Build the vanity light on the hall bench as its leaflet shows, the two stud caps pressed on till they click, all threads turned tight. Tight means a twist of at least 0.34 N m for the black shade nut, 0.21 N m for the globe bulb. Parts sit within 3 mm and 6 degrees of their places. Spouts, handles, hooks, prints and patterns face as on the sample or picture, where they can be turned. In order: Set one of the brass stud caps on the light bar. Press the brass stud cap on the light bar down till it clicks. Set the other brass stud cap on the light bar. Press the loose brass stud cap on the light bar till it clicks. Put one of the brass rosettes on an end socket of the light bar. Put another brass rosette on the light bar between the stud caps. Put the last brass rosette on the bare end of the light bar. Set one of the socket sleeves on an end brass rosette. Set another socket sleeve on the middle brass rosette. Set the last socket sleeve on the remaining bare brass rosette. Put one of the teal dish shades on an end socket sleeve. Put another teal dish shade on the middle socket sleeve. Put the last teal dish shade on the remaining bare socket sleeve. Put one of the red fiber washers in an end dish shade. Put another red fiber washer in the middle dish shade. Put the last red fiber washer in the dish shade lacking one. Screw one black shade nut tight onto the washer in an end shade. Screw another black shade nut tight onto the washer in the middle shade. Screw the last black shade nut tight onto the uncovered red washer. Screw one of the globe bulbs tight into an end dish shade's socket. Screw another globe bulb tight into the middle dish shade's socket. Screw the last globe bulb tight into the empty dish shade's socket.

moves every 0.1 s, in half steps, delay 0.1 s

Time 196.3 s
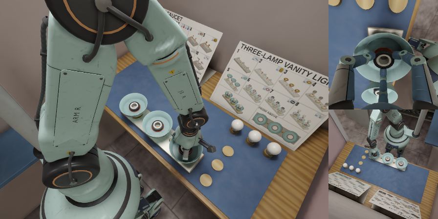C556 R515661314500600500407500463044t500471645i526516645m473515646e479519306

R500500500500488500500t500503499i494497498m506498498
R500500500500450500500t500499500i501500500m499501500
R500500500500410500500t500497500i503501500m498502500
R498500500500390500500t500497500i503501500m498502500
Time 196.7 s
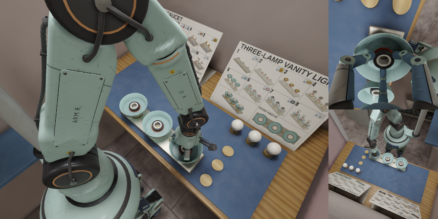C556 R515661314500600500420500441047t500470646i527517646m471516646e479519306

R498500498502388500500
R500500498502388500500t500498500
R500500500502388500500t500498500
R500500500500388500500t500497501i501500501m499501501
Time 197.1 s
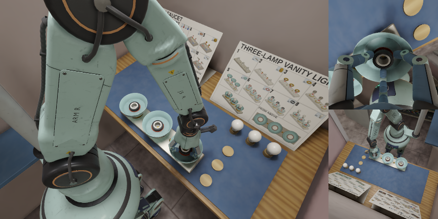C556 R515661314500600500489500401052t500467646i529518646m470517646e479519306

R500500500500386500500i502500501
R500500500502386500500
R500500500502388500500
R500500500500388500500
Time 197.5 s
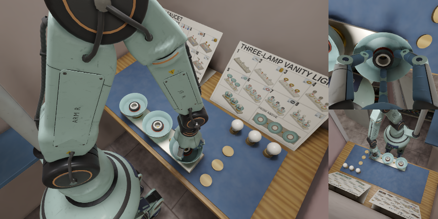C556 R515661314500600500568500426056t500464647i531518647m469518647e479519306

R500500500500388500500
R500500500502388500500
R500500500502388500500
R500500500500388500500
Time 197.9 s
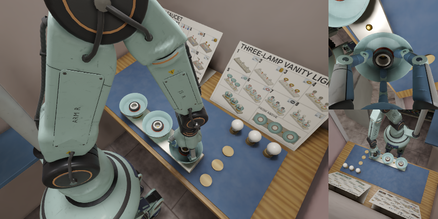C556 R515661314500600501600500500056t500464647i531518647m469518647e479519305

R500500500500388500500
R500500500500388500500
R500500500502388500500
R500500500502388500500
